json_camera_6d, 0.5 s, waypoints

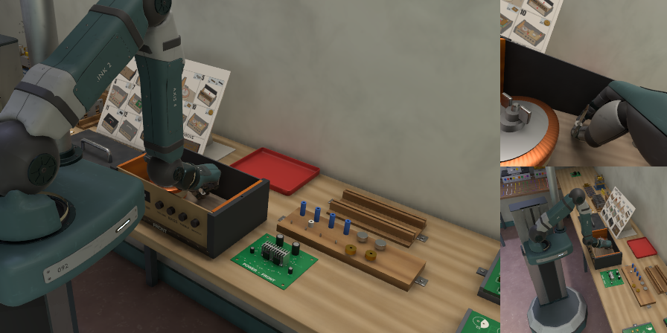R -119 68 1303, -10 59 80, 80 -43 42, 1, tips 15 36 124, 16 58 126, 6 45 66. Base. Camera 722, 5 -88 -48
{"arm": {"position": [-0.119, 0.068, 1.303], "rotation": [-0.596, -0.681, 0.425, 0.796, -0.433, 0.422], "gripper": 0.001, "thumb": [0.015, 0.036, 0.124], "index": [0.016, 0.058, 0.126], "middle": [0.006, 0.045, 0.066]}, "base": [0.000, 0.000, 0.000]}

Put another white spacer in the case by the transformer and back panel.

{"arm": {"position": [-0.119, 0.068, 1.302], "rotation": [-0.596, -0.680, 0.427, 0.797, -0.433, 0.422], "gripper": 0.008, "thumb": [0.015, 0.030, 0.124], "index": [0.015, 0.064, 0.127], "middle": [0.006, 0.045, 0.066]}, "base": [0.000, 0.000, 0.000]}
